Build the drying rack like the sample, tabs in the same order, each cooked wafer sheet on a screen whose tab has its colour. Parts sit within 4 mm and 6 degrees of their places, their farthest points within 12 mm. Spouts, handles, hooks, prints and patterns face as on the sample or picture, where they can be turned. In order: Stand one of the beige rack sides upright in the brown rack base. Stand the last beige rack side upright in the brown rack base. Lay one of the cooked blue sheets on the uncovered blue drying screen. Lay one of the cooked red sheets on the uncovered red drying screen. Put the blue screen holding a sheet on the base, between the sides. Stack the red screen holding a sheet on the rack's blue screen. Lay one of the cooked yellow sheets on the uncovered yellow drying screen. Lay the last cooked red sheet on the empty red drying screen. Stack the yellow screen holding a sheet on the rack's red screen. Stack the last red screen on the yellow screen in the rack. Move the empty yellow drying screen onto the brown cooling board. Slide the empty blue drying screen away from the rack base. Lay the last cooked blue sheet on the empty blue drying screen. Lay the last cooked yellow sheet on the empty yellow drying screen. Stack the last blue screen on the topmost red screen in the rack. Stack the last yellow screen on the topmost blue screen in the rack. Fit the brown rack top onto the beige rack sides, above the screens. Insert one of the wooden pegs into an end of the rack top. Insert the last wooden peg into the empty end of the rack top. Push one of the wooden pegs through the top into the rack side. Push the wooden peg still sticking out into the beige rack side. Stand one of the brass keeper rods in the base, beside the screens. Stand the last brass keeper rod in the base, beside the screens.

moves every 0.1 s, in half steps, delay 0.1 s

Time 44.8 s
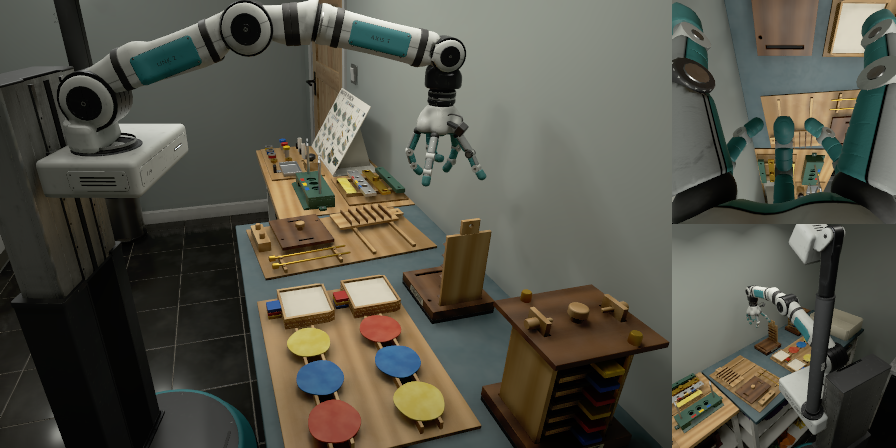C526 R554591511500600500423500564095t500388635i603467636m521528647r511484609l467489647e453514506

hold
hold
hold
hold
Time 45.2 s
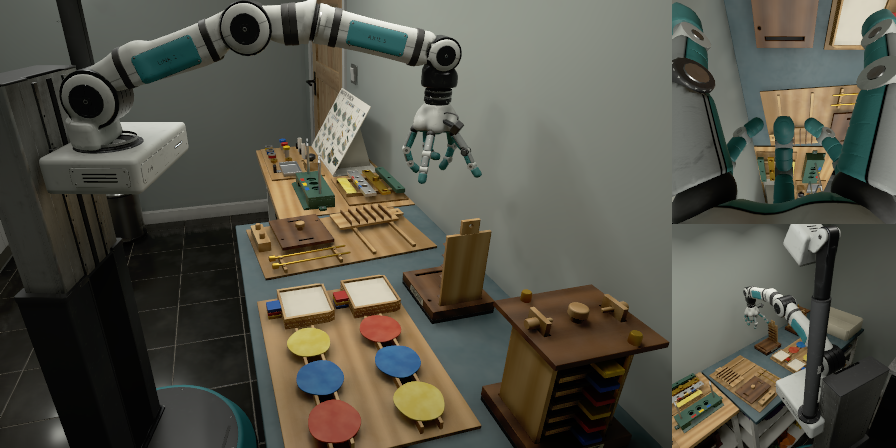C526 R553591513500600500423499564095t500388635i603467636m521528647r511484609l467489647e452514509

hold
hold
hold
hold
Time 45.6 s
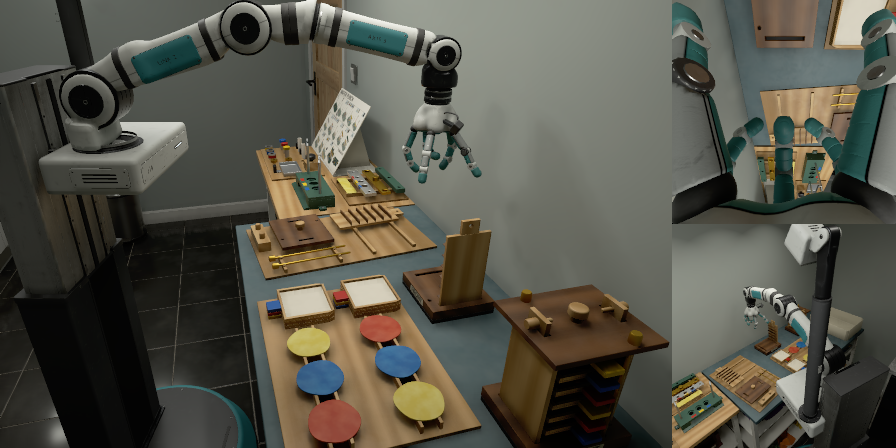C526 R553591514500600500423499564095t500388635i603467636m521528647r511484609l467489647e452513510

R493504506500516500500
R489512517501534498500
R484520530500554496500
R480526540500570496500
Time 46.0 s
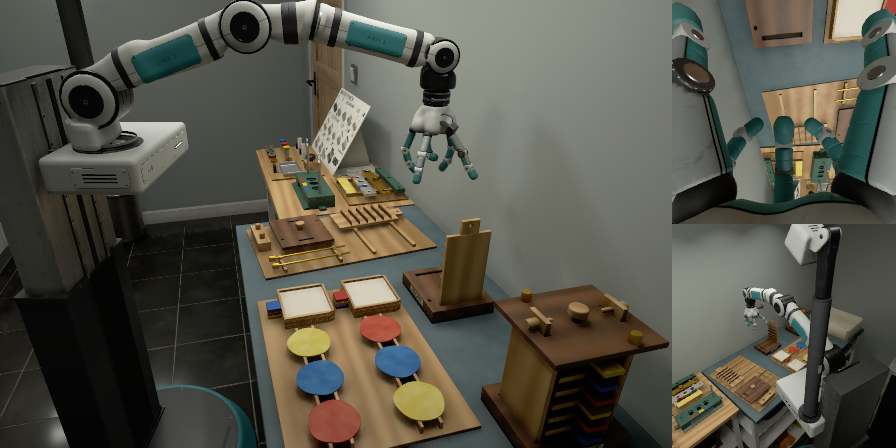C526 R552592515500600500431500573095t500388635i603467636m521528647r511484609l467489647e451512511

R475532544500580496500
R471534542501584496500
R468532543504584495500
R469530542504586495500
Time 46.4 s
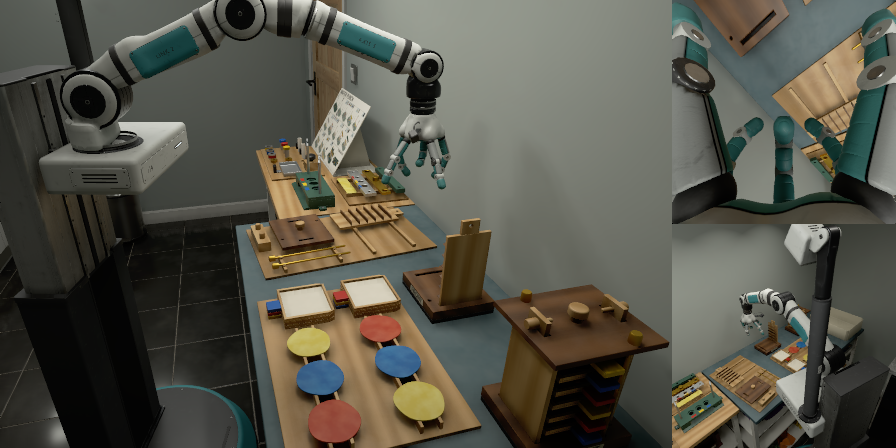C526 R548599525503600499481501598095t500388635i603467636m521528647r511484609l467489647e448506515

R469530542504586495500
R472530540504586495500
R477528543507586494500
R483528543508586495500
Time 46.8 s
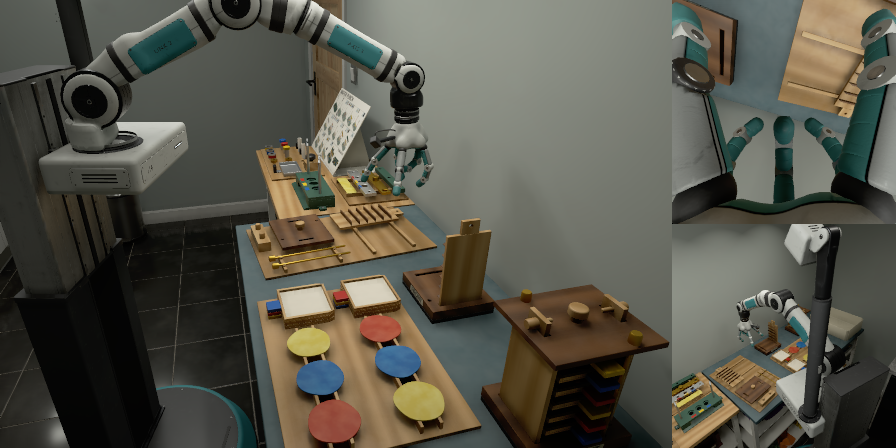C526 R542606534507600499543498590095t500388635i603467636m521528647r511484609l467489647e445502519

R487528544508586495500
R492528544508586495500
R494528545510584495500
R495526545510584495500
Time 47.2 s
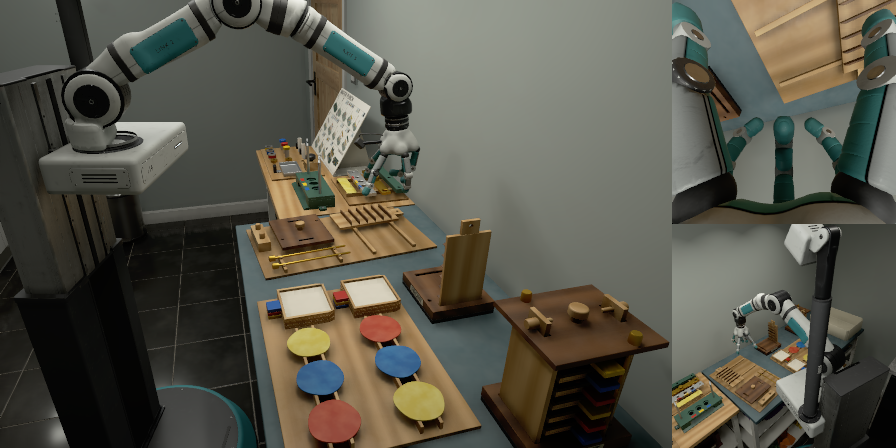C526 R539613544510599499588491546095t500388635i603467636m521528647r511484609l467489647e445502524

R494524545512584496500
R494526545513586494500
R492526544513586494500
R491526546515584495500
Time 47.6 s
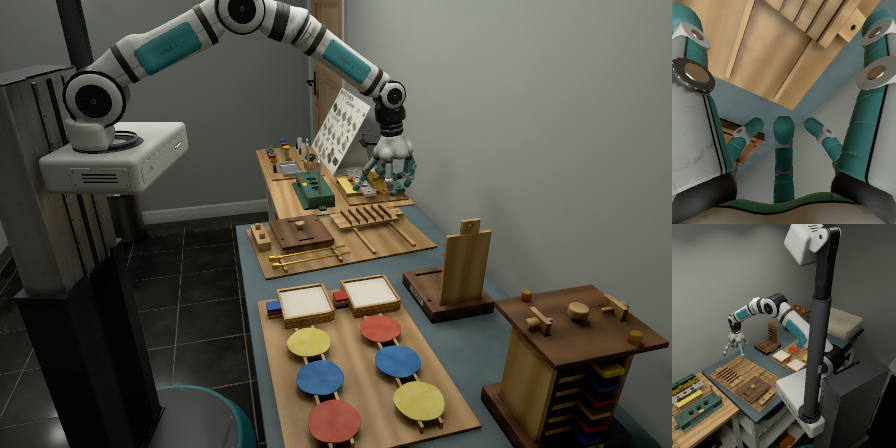C526 R538619554513599500598487484095t500388635i603467636m521528647r511484609l467489647e445505529

R491526546517584496500
R489526545517584496500
R488524547517584496500
R485526546518584498500
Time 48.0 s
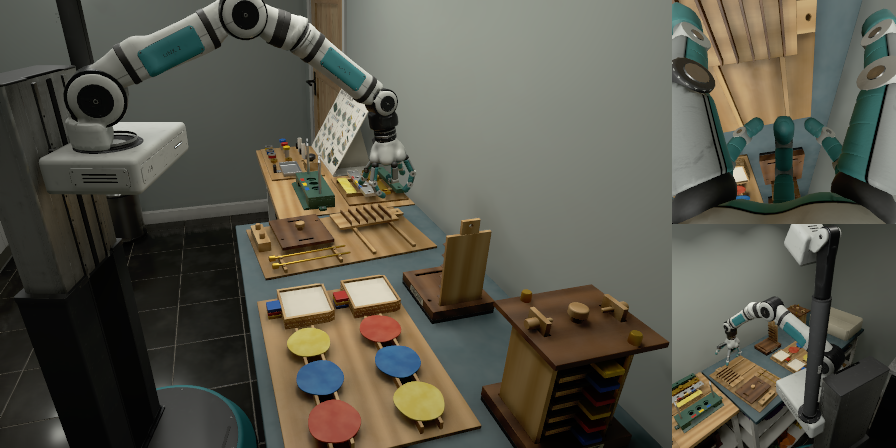C526 R537625565517599501569489429095t500388635i603467636m521528647r511484609l467489647e445508534

R485526546520584497500
R487524544520584497500
R492526548520584499500
R501530552522582500500
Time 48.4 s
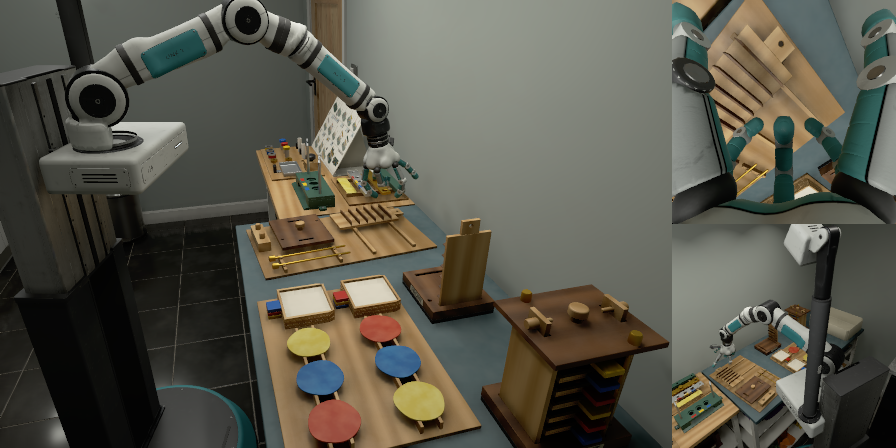C526 R534631575520598503514501401095t500388635i603467636m521528647r511484609l467489647e444512539

R522534555520572499500
R539536554515560499500
R548532542511538500500
R545524528505516498500
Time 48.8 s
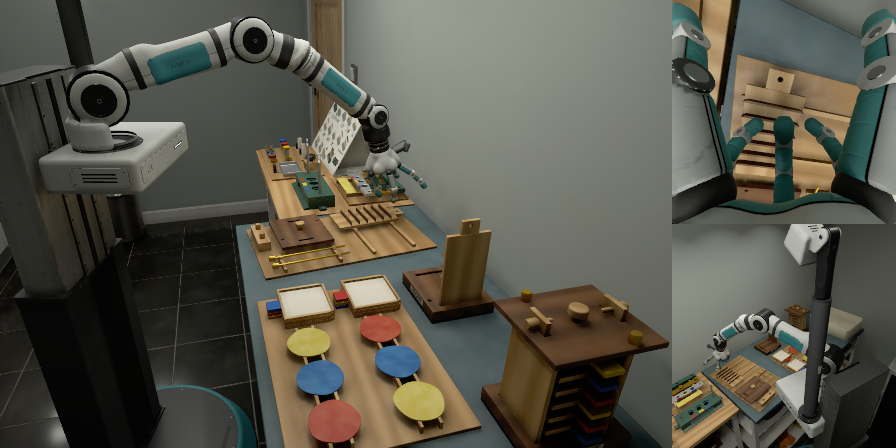C526 R539639587522597505461513409095t500388635i603467636m521528647r511484609l467489647e447525545

R533514515
R518506509
R507500503
hold
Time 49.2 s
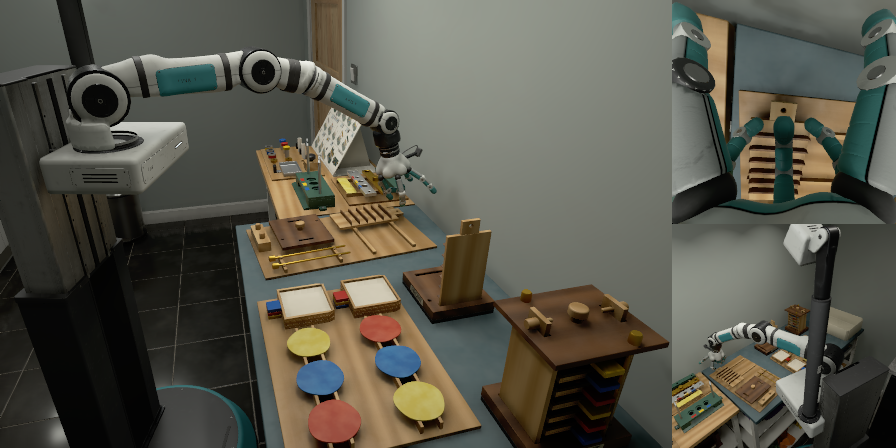C526 R547643592523597505455515412095t500388635i603467636m521528647r511484609l467489647e449540546

hold
hold
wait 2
R497496497
hold
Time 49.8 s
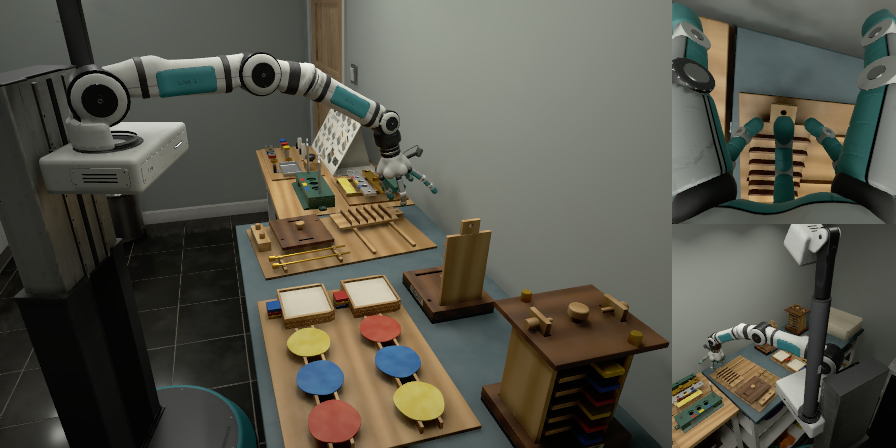C526 R547643592523597506455516412095t500388635i603467636m521528647r511484609l467489647e449541546

hold
hold
R497512497504500501500
R496528494506500502500
R496536494506500502500
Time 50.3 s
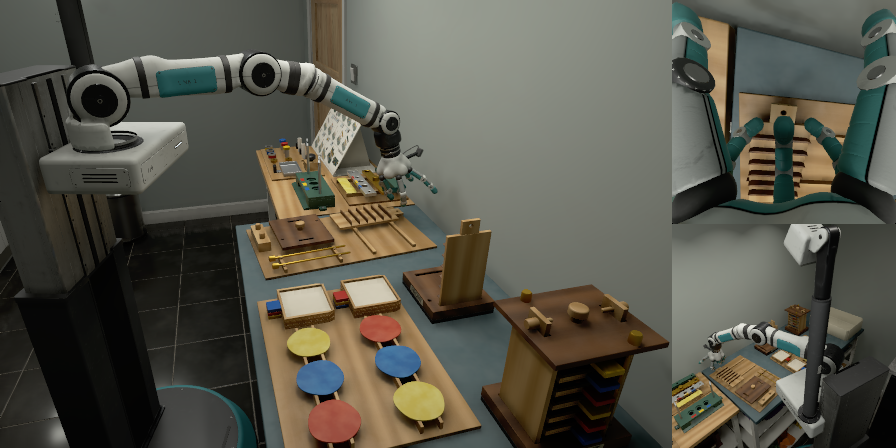C526 R547644592523597506455516412095t500388635i603467636m521528647r511484609l467489647e449542546

R497532497
R495528496502500501500
R497518497
R497508497
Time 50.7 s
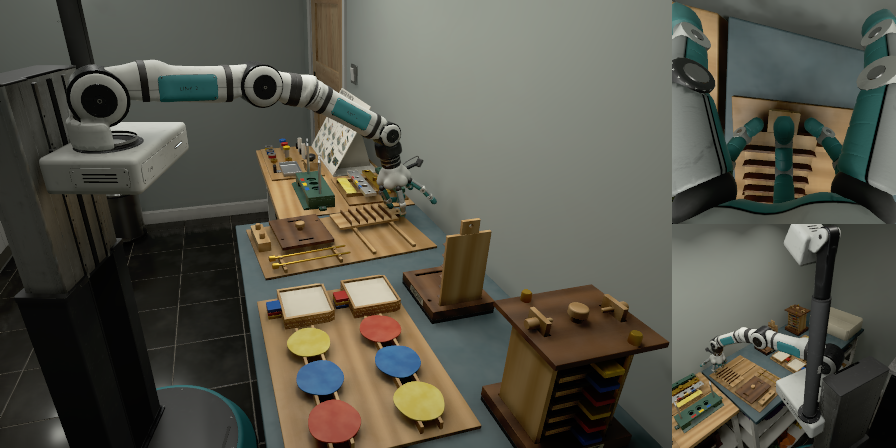C526 R547651592521597509455518413095t500388635i603467636m521528647r511484609l467489647e450548545

hold
Rl500501500
Rl499502500
Rl499503500
Rl498503500
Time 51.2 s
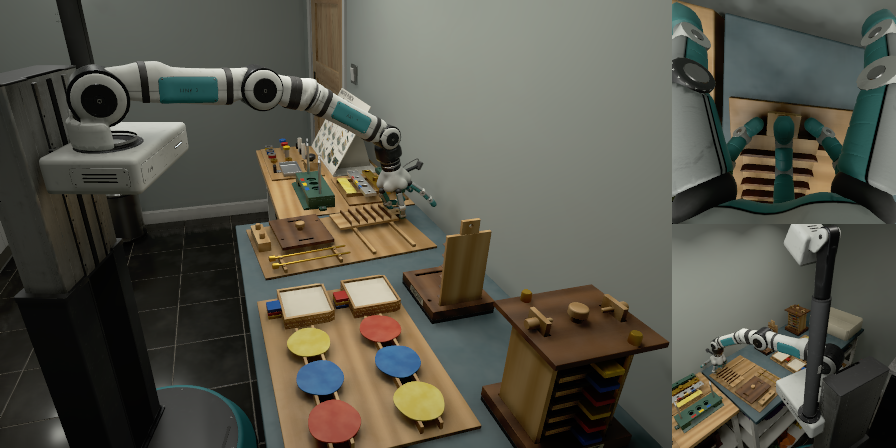C526 R547653591521597509454518413095t500388635i603467636m521528647r511484609l467489647e450549545

R498498499
hold
Rl499500501
R499496497l500498501
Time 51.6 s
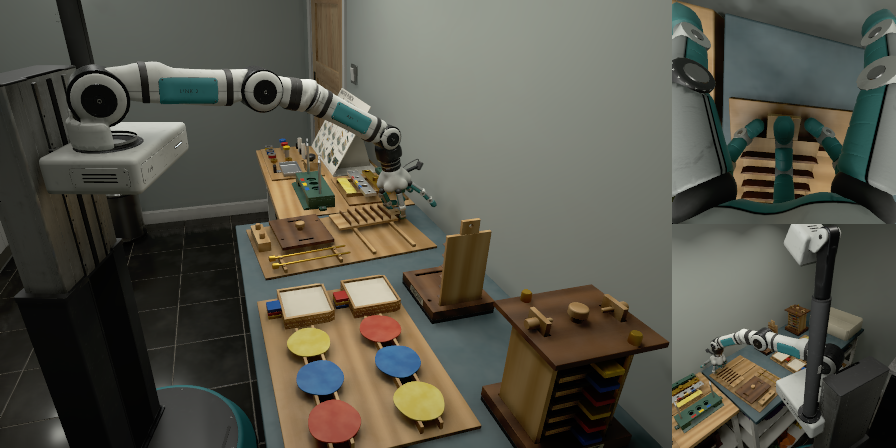C526 R547653592521597509454518413095t500388635i603467636m521528647r511484609l466491646e450550545

Rl501497501
Rl502498500
Rm494492502l510502502
Rm492490499l513505498
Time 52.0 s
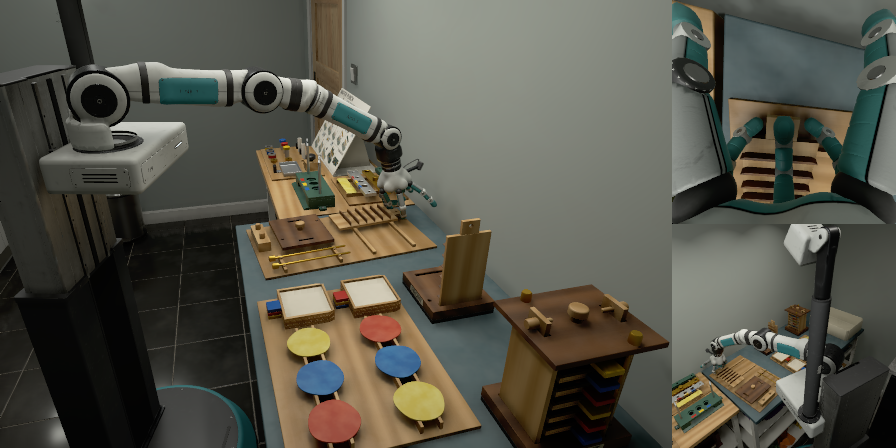C526 R547654591521597509455518413095t500388635i603467636m521528647r511484609l467488647e450551545

Rm491487497l516506496
Rm489485494l518507492
Rm488484491l519508490
Rl518510490
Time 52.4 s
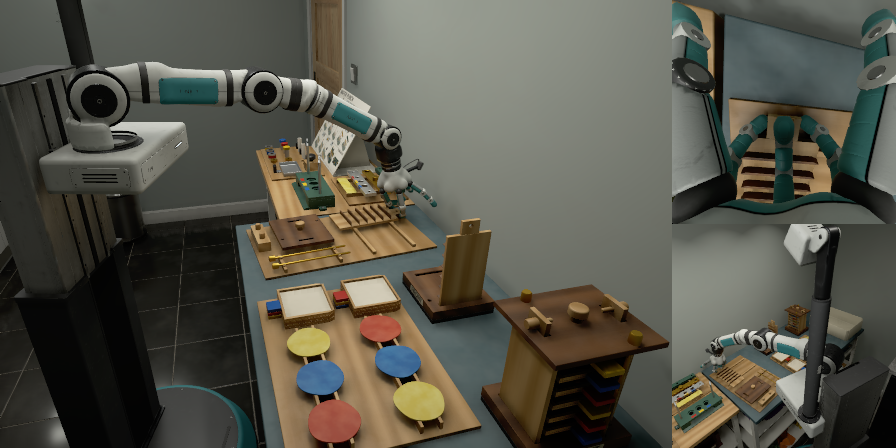C526 R547654592521597509455518413089t500388635i603467636m517521648r511484609l476490648e450551545

Rm487487491
hold
hold
hold
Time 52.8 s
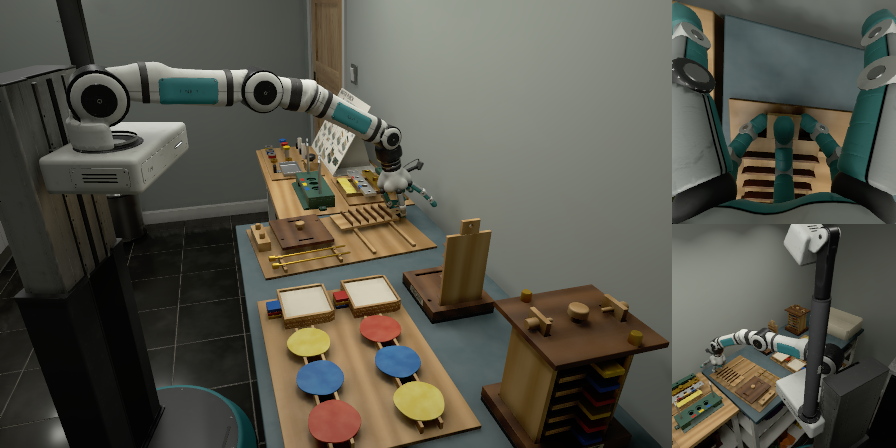C526 R547654592521597509454518413088t500388635i603467636m518519647r511484609l477489647e450551545

R493478497499500502500
R491458496
R489442496497500503500
R483436494493502506500
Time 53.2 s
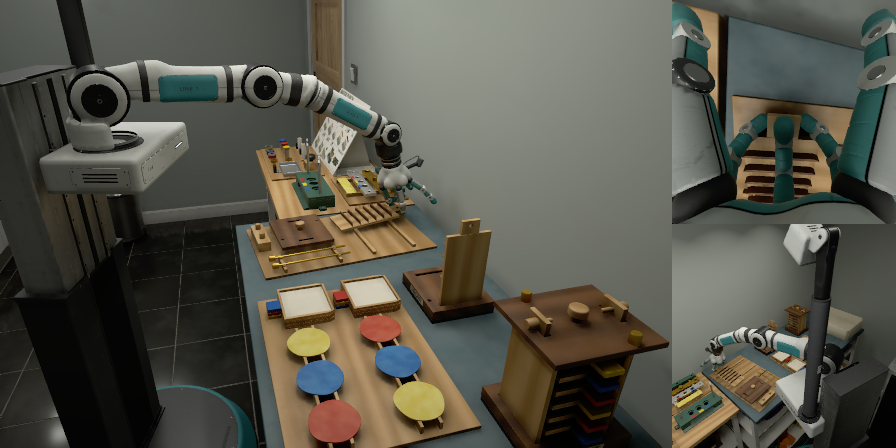C526 R547651591521597509454517413088t500388635i603467636m518519647r511484609l477489647e450546545

R477424493493502506500
R471418491491502507500
R468412490490502509500
R464412488489504511500
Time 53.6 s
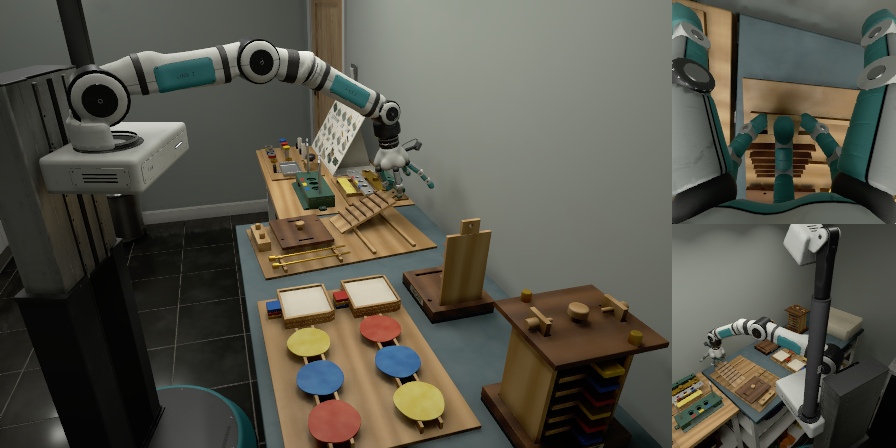C526 R543635590517599503453511413088t500388635i603467636m518518647r511484609l477489647e448532546

R460410487489506511500
R454412485488508510500
R453414484489508513500
R455420483491508513500
